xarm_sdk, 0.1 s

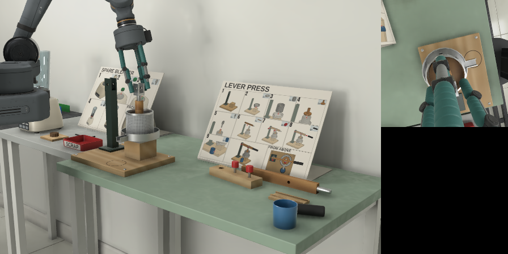R 466 -67 264, 7 -29 -96, -74 -66 15, 50. Base. Camera -318 -1480 484, 56 80 -22, 82 -57 0
arm.set_servo_cartesian([465.9, -66.6, 263.5, 171.4, -14.7, -46.1])
arm.set_gripper_position(329)
base.move(0.0, 0.0, 0.0)

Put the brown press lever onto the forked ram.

arm.set_servo_cartesian([464.9, -71.0, 293.2, 171.4, -14.9, -45.8])
base.move(-0.1, 0.1, 0.0)
